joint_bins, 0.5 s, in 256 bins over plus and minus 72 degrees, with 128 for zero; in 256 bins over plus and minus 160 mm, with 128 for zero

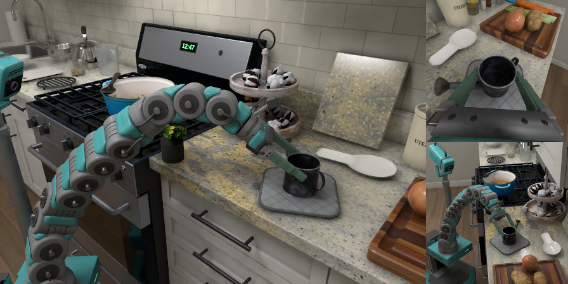R joints -28 9 13 5 -39 24 -169, 769 -80 991, 79 -22 -57, -27 -96 -1, 79. Torso joints 206. Camera 527 -762 1405, 4 89 -45, 100 -5 0

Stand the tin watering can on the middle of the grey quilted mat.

123 128 130 127 124 128 127 255 129
